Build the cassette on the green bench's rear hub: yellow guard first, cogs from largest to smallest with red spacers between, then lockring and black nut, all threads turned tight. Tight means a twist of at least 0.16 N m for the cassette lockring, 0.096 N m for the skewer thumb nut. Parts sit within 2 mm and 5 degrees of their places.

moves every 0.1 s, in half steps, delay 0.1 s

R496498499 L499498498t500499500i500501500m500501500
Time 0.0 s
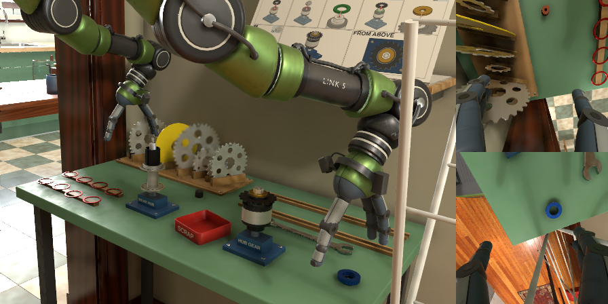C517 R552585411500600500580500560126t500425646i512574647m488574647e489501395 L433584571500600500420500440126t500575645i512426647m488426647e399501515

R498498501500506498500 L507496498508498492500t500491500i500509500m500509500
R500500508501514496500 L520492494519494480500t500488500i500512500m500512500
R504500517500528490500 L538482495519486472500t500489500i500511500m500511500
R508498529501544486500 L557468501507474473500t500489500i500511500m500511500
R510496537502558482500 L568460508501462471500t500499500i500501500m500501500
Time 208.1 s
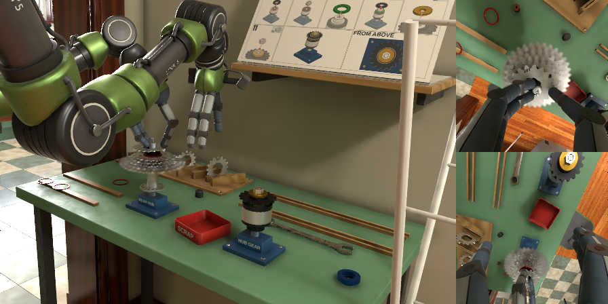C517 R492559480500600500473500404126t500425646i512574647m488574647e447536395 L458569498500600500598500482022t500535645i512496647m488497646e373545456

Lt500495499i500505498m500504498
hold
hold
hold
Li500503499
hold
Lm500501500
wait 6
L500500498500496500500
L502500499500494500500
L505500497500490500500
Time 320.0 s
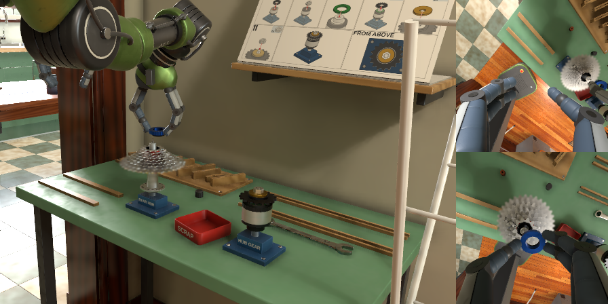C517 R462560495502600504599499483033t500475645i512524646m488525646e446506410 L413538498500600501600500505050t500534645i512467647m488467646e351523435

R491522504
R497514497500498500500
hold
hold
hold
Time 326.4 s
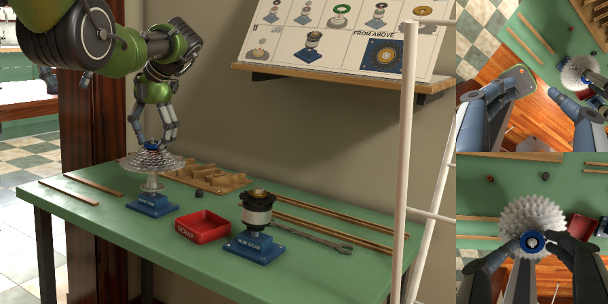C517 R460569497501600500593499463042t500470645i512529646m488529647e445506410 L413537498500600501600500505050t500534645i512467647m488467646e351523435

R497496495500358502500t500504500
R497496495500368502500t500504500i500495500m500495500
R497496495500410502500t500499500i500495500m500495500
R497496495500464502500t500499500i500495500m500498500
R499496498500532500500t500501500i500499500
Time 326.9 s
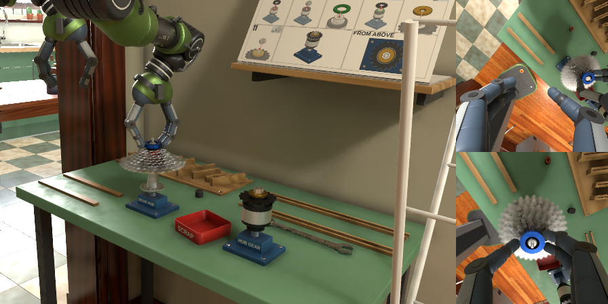C517 R460569497500600500582500557036t500472645i512525647m488525647e448489428 L413537498500600501600500505050t500534645i512467647m488467646e350523435

R499498498500584500500t500506499i500497499m500496499
R499498498500620500500t500510498i500494498m500492498
R499498496500636500500t500511497i500493498m500491497
R499498498500640500500m500491497
R499498498502642500500t500511497i500492498m500490497
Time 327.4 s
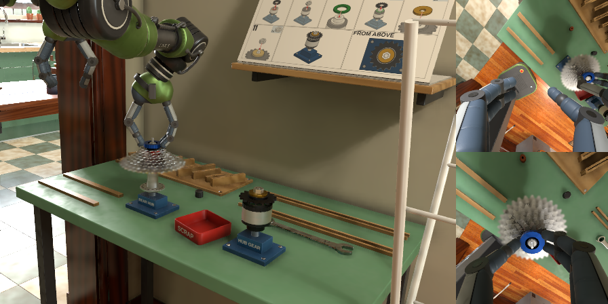C517 R460569498501600500600499505033t500474645i512523646m488524647e447499418 L413537497500600501600500505050t500534645i512467647m488467646e350523435

R499498498502642500500
R499496498504642501500
R499496498504640501500
R499496498504630501500
R498496500504590501500
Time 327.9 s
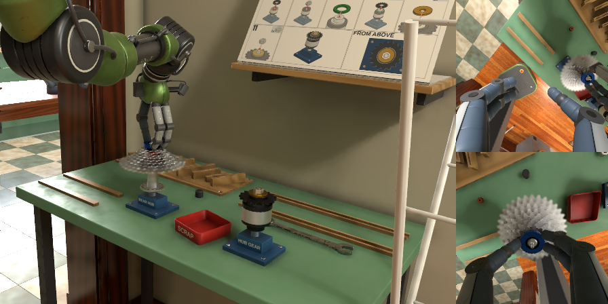C517 R460569497500600499554499416032t500474645i512523646m488524647e441512402 L413537498500600501600500505050t500534645i512467647m488467646e351523435

hold
R498496500502516499500
hold
hold
hold
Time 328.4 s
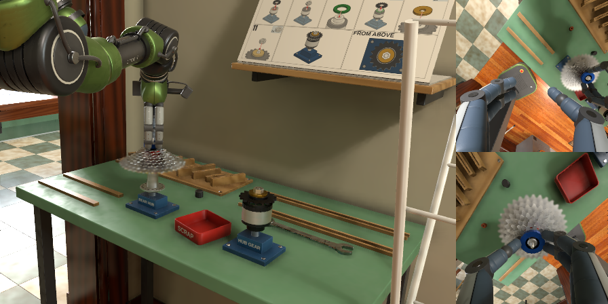C517 R460569497499600500517500401032t500474645i512523646m488524647e438515397 L413537497500600501600500505050t500534645i512467647m488467646e351523435

R498496500500504500500t500505499i500496499m500495499
R498496500500498500500t500499500i500499500m500499500
R496498499500458500500t500498500i500501500m500501500
R497498497500412498500t500497500i500502500m500502500
R499498498500378498500t500496500i500503500m500504500
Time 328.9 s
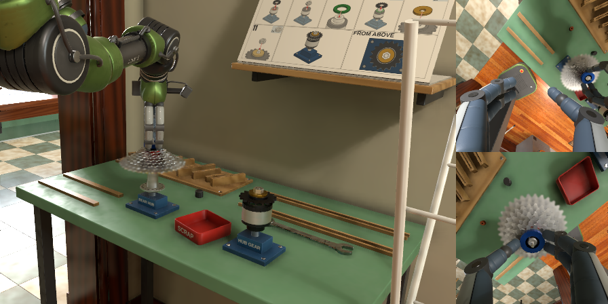C517 R460569497500600499529500404036t500472645i512525647m488525647e438514398 L413537497500600501600500505050t500534645i512467647m488467646e351523435

R500498500502364500500i500503500
R500498500501358502500t500499500
R499496498501358502500i500503500m500502500
R499496498500358502500
R497496497500360502500t500503501i500495500m500494500
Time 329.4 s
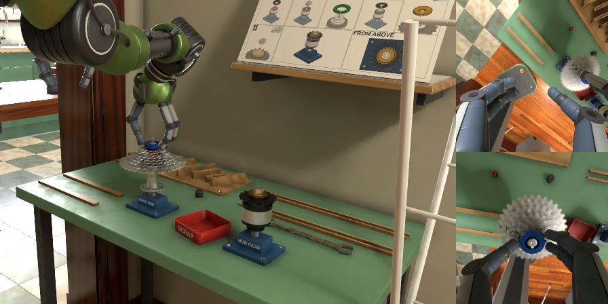C517 R460569497501600500596499474043t500469645i512529647m488529647e445506410 L413537498500600501600500505050t500534645i512467647m488467646e351523435

R497496497500358502500t500504501
R497496495500368502500t500505500m500494499
R497494495500410502500t500503500i500494500m500494500
R497496495500464502500t500500499i500494500m500498500
R499496496500532500500t500505499i500496499m500495499
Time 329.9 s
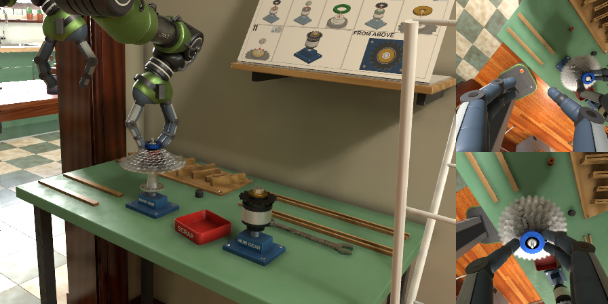C517 R460569497500600500581500559035t500472646i512524647m488525648e448489428 L413538498500600501600500505050t500534645i512467647m488467646e350523435

R499498496500584498500t500509497i500494497m500492497
R499498496500620500500t500513496i500492496m500489496
R499498496500636500500
R499496498501642502500t500511497i500493498
R499496498502644500500
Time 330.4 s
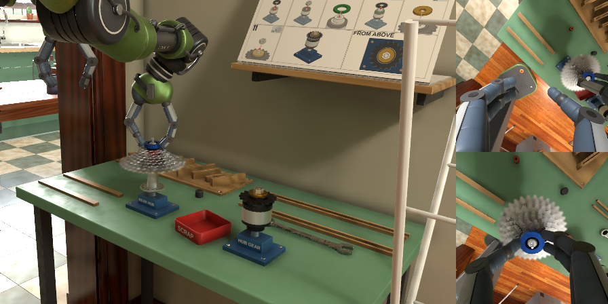C517 R460569498501600499600499495033t500474645i512523646m488524647e447499418 L413537497500600501600500505050t500534645i512467647m488467646e350523435

R499496498502644500500i500492498
R499496498502642500500
R499496498504640501500
R499496498504630501500t500508498i500494499m500492498
R496494499504594501500t500503499i500498499m500497499
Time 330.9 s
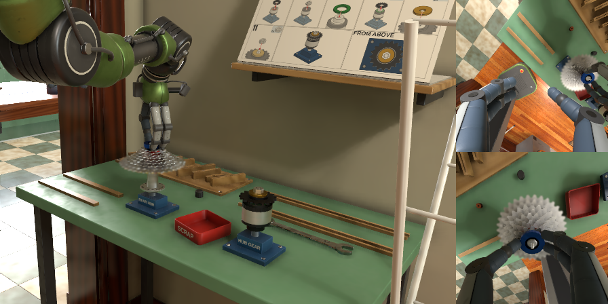C517 R460569497500600498545498411033t500474645i512523646m488524647e441512402 L413537498500600501600500505050t500534645i512467647m488467646e351523435

R496494499504546499500t500499500i500501500m500501500
R496496499502476499500t500498500i500502500m500502500
R496498499502416499500t500497500i500503500m500503500
R498498500500378500500t500497500i500503500m500504500
R498498500502364500500t500497500m500503500
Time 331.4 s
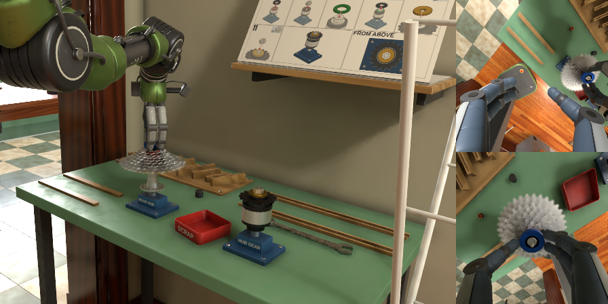C517 R460569497500600499537499407038t500471645i512526647m488527647e439513399 L413537497500600501600500505050t500534645i512467647m488467646e351523435

R500496500501360502500t500499500i500503500m500503500
R500496498501358502500
R499496498501358502500m500501500
R497496495500358502500t500503501i500495500m500494500
R497496495500360502500t500504501
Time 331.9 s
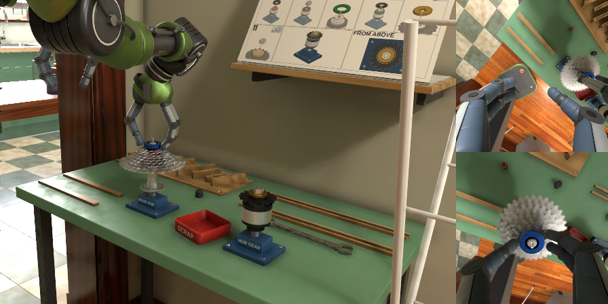C517 R460569497501600500600499495044t500469645i512529647m488530647e446503414 L413537498500600501600500505050t500534645i512467647m488467646e351523435

R497494495500368502500t500504500i500495500m500494499
R497494495500410502500i500495500m500494500
R497496495500464500500t500500499i500499500m500494500
R499498498500532500500t500503499i500497499m500497499
R499498498500584500500t500508498i500495498m500495498
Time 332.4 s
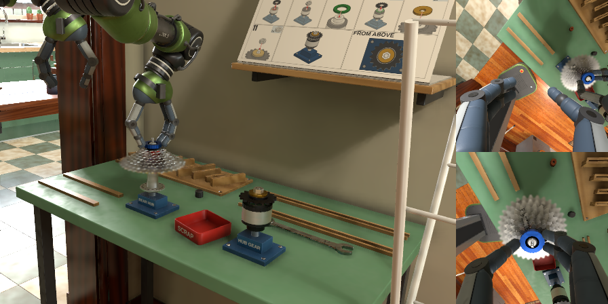C517 R460569497500600500581500558035t500472645i512524647m488524648e448489428 L413538498500600501600500505050t500534645i512467647m488467646e350523435

R499498498500620500500t500512497i500492497m500492496
R499498498500636500500m500491497
R499498498500640500500i500493498
R499498498502642500500
R499498498502642500500t500509498
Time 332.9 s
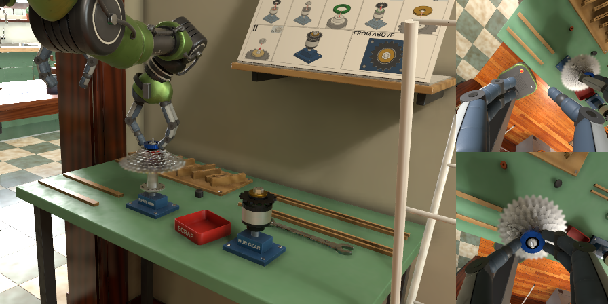C517 R460569498501600499596499473032t500474645i512523646m488524646e446502415 L413537497500600501600500505050t500534645i512467647m488467646e350523435

R499496498502640500500t500507499i500495499m500493499
R499496498502638500500
R498496500504628501500t500506499i500496499m500494499
R498498500504592501500t500502499i500498499m500498499
R498498500502544500500t500499500i500501500m500500499
